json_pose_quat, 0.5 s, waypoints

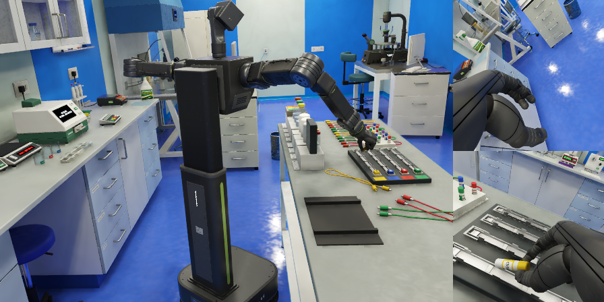R 280 -585 77, 33 27 -91, 64 -77 0, 3, tips 13 28 104, 13 50 105, 5 37 55, -9 35 49, -18 35 44. L 280 532 205, 0 1 -100, -67 -74 0, 36, tips 13 -15 105, 20 -64 105, 6 -64 105, -8 -34 55, -18 -33 50. Base. Camera -1220 -1184 614, 69 64 -32, 66 -75 -6
{"right": {"position": [0.280, -0.585, 0.077], "rotation": [0.072, -0.919, -0.330, -0.204], "gripper": 0.003, "thumb": [0.013, 0.028, 0.104], "index": [0.013, 0.050, 0.105], "middle": [0.005, 0.037, 0.055], "ring": [-0.009, 0.035, 0.049], "little": [-0.018, 0.035, 0.044]}, "left": {"position": [0.280, 0.532, 0.205], "rotation": [0.002, -0.932, 0.362, 0.002], "gripper": 0.036, "thumb": [0.013, -0.015, 0.105], "index": [0.020, -0.064, 0.105], "middle": [0.006, -0.064, 0.105], "ring": [-0.008, -0.034, 0.055], "little": [-0.018, -0.033, 0.050]}, "base": [0.000, 0.000, 0.000]}

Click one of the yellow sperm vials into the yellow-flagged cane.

{"right": {"position": [0.280, -0.586, 0.050], "rotation": [0.072, -0.920, -0.329, -0.202], "gripper": 0.000, "thumb": [0.014, 0.034, 0.102], "index": [0.014, 0.044, 0.103], "middle": [0.005, 0.037, 0.054], "ring": [-0.009, 0.036, 0.048], "little": [-0.017, 0.034, 0.044]}, "left": {"position": [0.280, 0.531, 0.205], "rotation": [0.001, -0.930, 0.366, 0.004]}}
